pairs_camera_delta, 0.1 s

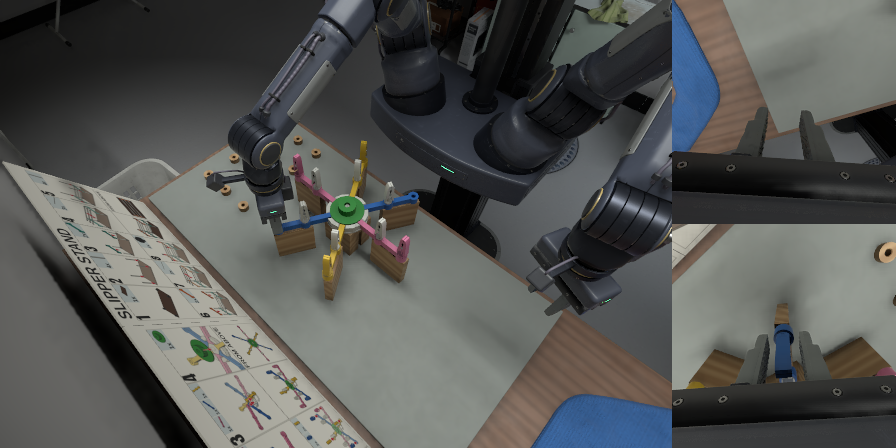R -125 -6 827, 2 56 83, -25 -80 55, 30. L 339 119 646, 2 56 83, -37 -77 53, 32. Base. Camera 817, -2 -56 -83

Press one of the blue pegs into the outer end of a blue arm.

R: position x=+0 y=+0 z=+0 grip=+1 | L: position x=+0 y=+0 z=+0 | base forward=+0 left=+0 turn_left=+0.0
